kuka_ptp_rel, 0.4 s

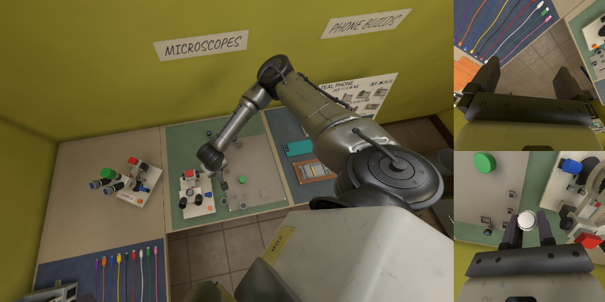R joints 69 38 -114 116 60 -67 -79, 350 -153 939, -6 -1 -100, 23 97 -2, 28. L joints 62 85 -74 136 80 -83 51, 325 375 1142, 0 0 -100, 0 -100 0, 94. Torso joints 523. Base. Head -50 69. Camera 196 -43 1646, 23 -28 -93, -77 -64 0

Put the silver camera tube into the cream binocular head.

R: PTP_REL {A1 1.83, A2 -11.28, A3 9.38, A4 -14.48, A5 35.81, A6 -9.11, A7 -17.11}
R: GRIP(0.0)
